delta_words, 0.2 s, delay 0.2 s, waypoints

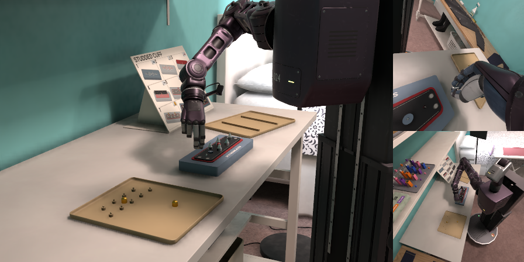R 5 387 1233, -1 100 0, 4 0 -100, 7, tips 12 29 104, 20 47 105, 5 48 105, -8 35 48, -18 35 44. Base. Camera 475, 0 27 96, 100 0 0

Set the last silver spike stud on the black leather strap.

R right 25 down 14 away 51 ccw 5 tipright 1 close 7t500506498i500497499m500497498r500500501l500500500 B500500500
